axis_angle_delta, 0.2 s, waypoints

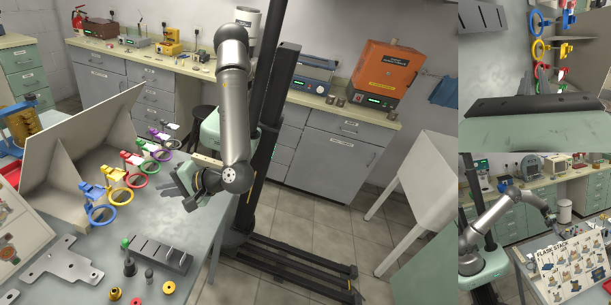R 58 592 120, 83 0 -56, 56 0 83, 14. Base. Camera -189 986 591, 18 -79 -58, -94 -32 14

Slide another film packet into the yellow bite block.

position: -2.1 2.7 -0.7; rotation: 0.00 1.00 0.00 18.6
base: 0.0 0.0 0.0
